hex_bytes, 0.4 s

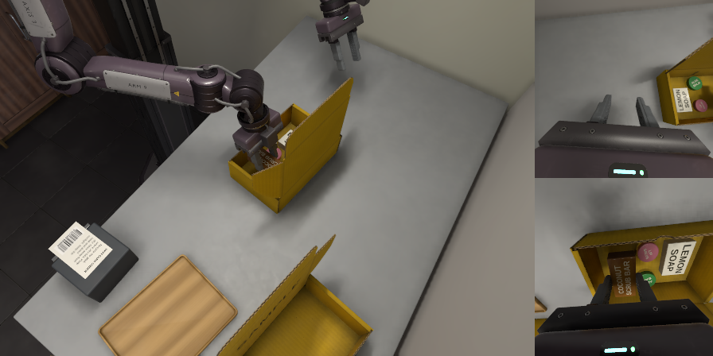R 6 755 482, 20 97 -16, 67 -1 74, 41. L 216 668 729, 36 83 -43, -76 0 -65, 44. Base. Camera 834, 1 87 50, 100 -1 0

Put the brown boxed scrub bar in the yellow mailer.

88E7FBA3E8088107F27CA80080080080080080098E800800800
